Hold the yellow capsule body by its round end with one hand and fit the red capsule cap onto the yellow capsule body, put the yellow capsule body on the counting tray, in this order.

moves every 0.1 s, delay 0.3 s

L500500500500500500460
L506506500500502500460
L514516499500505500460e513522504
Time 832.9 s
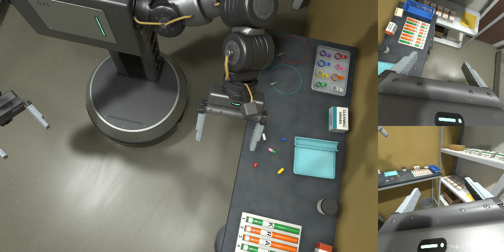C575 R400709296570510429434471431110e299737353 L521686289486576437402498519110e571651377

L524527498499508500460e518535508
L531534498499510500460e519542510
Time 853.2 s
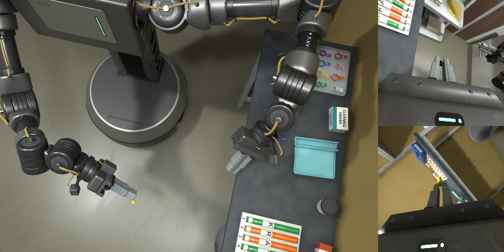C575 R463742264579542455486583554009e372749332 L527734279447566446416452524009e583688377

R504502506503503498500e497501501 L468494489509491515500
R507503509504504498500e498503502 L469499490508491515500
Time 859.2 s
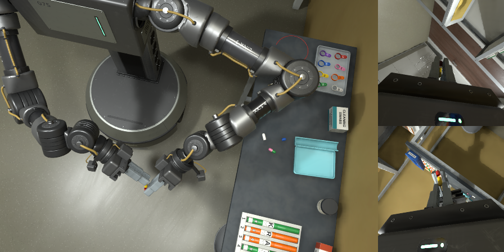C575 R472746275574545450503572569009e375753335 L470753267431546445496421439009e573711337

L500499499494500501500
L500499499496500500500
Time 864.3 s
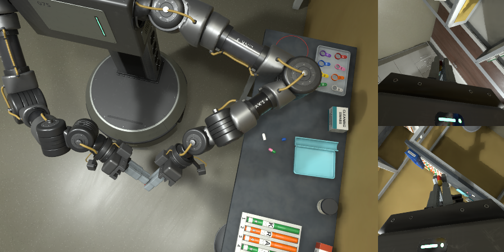C575 R472745275575544450503572569009e375753335 L471749271431552450497428430010e573708337

L498495505
L498495505
hold
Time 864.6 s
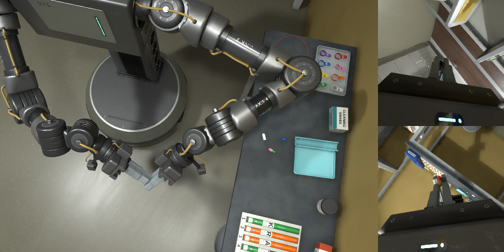C575 R472745276575544450503572569009e375753335 L471749271431552449497428430009e573708337

hold
L498498502
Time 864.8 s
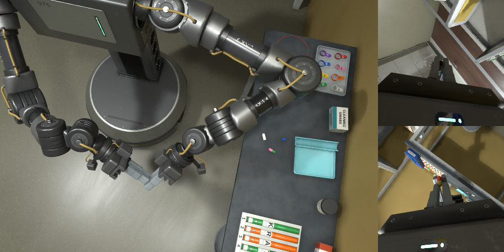C575 R472745276575544450503573569009e375753335 L471749271432553449497428430009e573708337

L498500500e499497499
L499502499
L499502498
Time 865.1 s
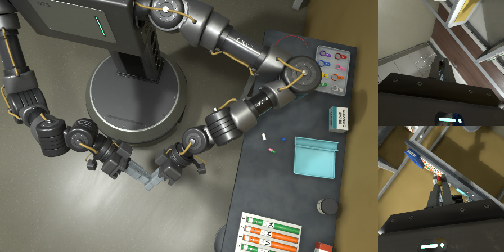C575 R472745276575544450503572569009e375753335 L470749271431552450497428430009e573708337

L500502499
L500501499
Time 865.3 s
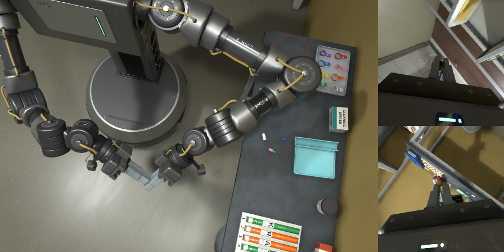C575 R472746275574545450503572569009e375753335 L470750270431552450497429430009e573708336

hold
hold
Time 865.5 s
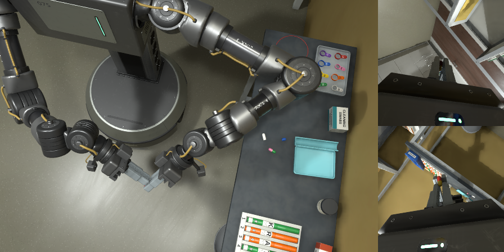C575 R471746275574545450503572569009e375753335 L470750270430552450496428430009e573708336

R500499501500500500521
hold
hold
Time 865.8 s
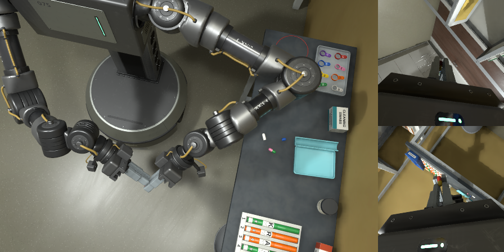C575 R472746274574545450503572569009e375753335 L470750270430552450496428430009e573708336

hold
L500501499
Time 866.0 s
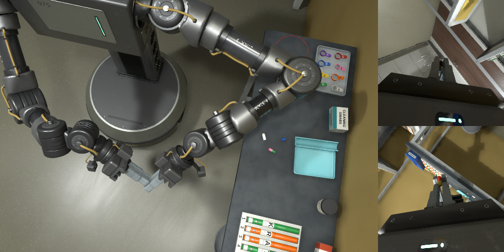C575 R472746275574545450503572569019e375753335 L470750270430552450496428430009e572708336

L502509491500500499500
R498499501 L507517484500499497500
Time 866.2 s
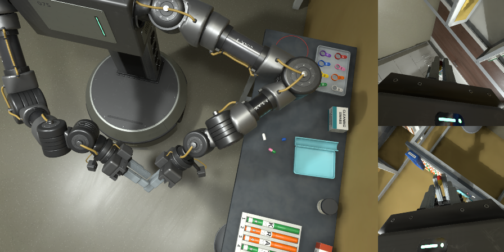C575 R472746275574545450503572569030e375753335 L470750270430552450496428430009e572708336

R493494506e491496496 L523515489501498492500
R487488513e483491492 L541509500502498486500
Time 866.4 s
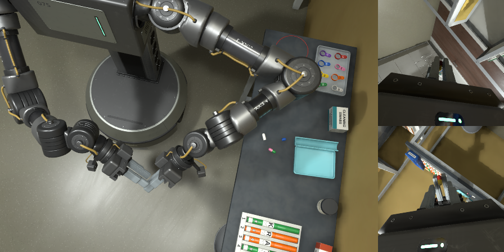C575 R472746275574545450503572569030e375753335 L470751269430552450496428430009e572709335

R484484518e484492493 L551502509503497483500
R483483519 L554500512503497482500
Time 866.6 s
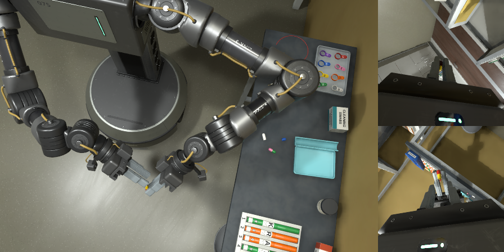C575 R471746275574545450503572569030e374752334 L473755266432554450494429430009e572709336

R486485515 L555500512503497481500
R489490510e490490493 L555500511503497481500
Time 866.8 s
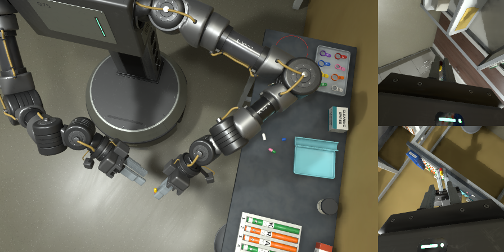C575 R468743278574545450503572569030e370751333 L483757266440562450488431429009e575705340

R494494505e491492494 L555500512503497481500
L555499512503497481500
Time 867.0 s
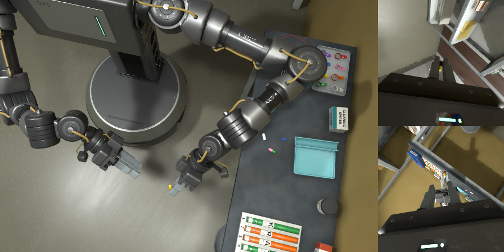C575 R464739283574544449503573569030e368750332 L495756269450570450480434427009e577702345

L556498512503497481500
L556499512503497481500
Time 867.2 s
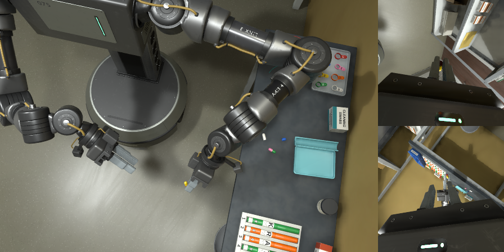C575 R462737284574545449503573569030e366748331 L507757271461577450473439426009e579700349

L556499512503496481500
L556498513503496481500
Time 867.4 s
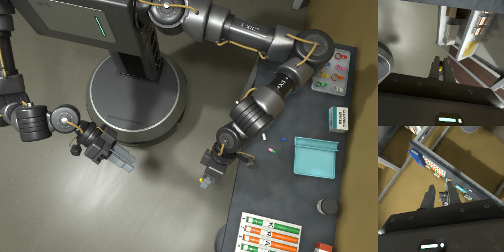C575 R462737284574545450503572569030e366747330 L518756273473583451467444424009e580699352

L555497513503497481500
L556497512503497481500
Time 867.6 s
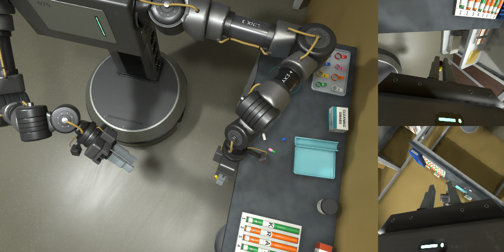C575 R462737284574545450503572569030e366747330 L530756276486587452461451422009e581697355

L555497512503497481500
L552497512503497482500e501491510
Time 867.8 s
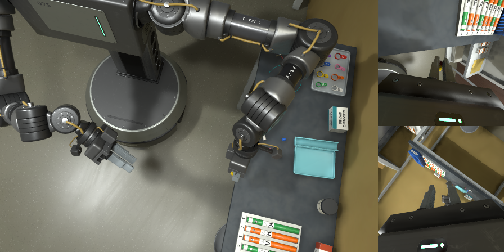C575 R462737284574545450503572569030e366747330 L542756279499589454457458420009e581697357

L552496512503497482500e501487510
L555496513503497481500e501484512
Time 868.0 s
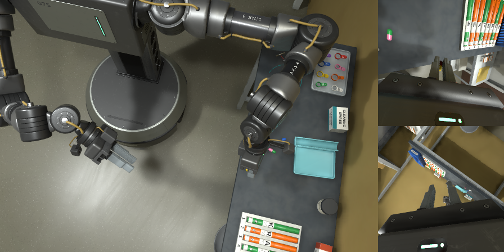C575 R462737284574545450503572569030e366747330 L554755281512589456454465418009e582696360

L555496513502497481500e500480512
L556495512502497481500e499476512
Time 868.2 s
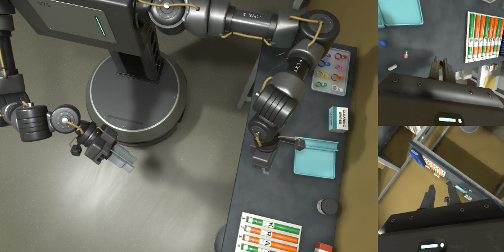C575 R462737284574545450503572569030e366747331 L565755283524587458451473417009e582693362

L553499511502497482500e497475506
L549505509502497484500e497481503
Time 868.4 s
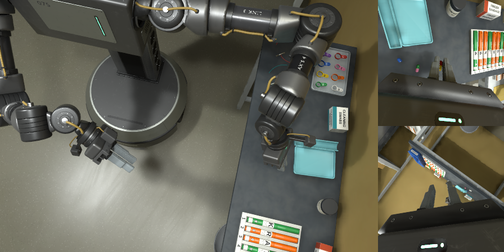C575 R462737284574545450503572569030e366747331 L577754286537584460450482415009e582689365

L539513506501498488500e499494500
L527521502501499492500
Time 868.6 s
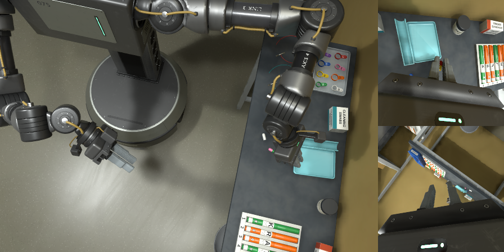C575 R462737284574545450503572569030e366747331 L590753289549579463450490414009e582683367

L517522499
L509520499
